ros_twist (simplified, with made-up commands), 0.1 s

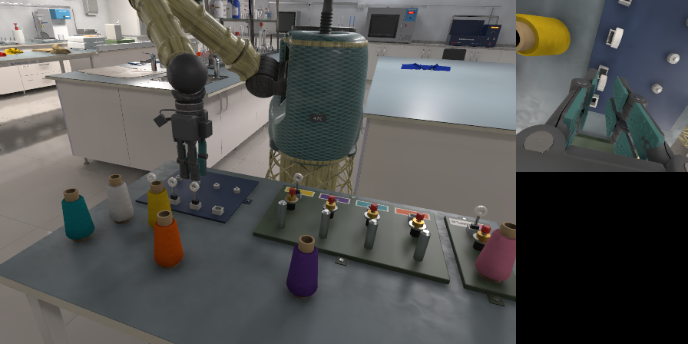R 674 -315 115, 0 0 -100, -98 20 0, 22. Camera 1363 -63 455, -90 -12 -43, -14 99 3

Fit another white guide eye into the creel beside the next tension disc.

twist: {linear: {x: 0.001, y: -0.003, z: -0.073}, angular: {x: 0.00, y: 0.00, z: 0.00}}
gripper: {position: 0.022}
